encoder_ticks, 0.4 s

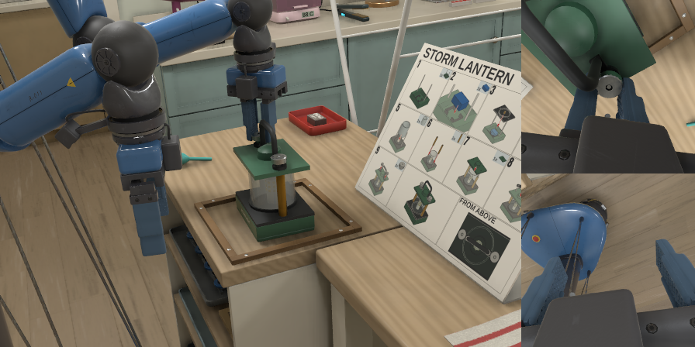R joints 27 -13 128 0 -114 -27, 311 -334 160, 1 0 -100, 0 -100 0, 94. L joints -28 17 91 0 -107 -96, 482 7 145, 0 0 -100, -83 55 0, 24. Torso joints 841. Base. Camera 404 -1068 539, 6 91 -40, 99 -10 -8
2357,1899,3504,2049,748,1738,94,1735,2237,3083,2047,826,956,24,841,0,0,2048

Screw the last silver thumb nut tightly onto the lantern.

2357,1899,3505,2049,748,1738,94,1735,2232,3090,2046,824,1170,35,841,0,0,2048
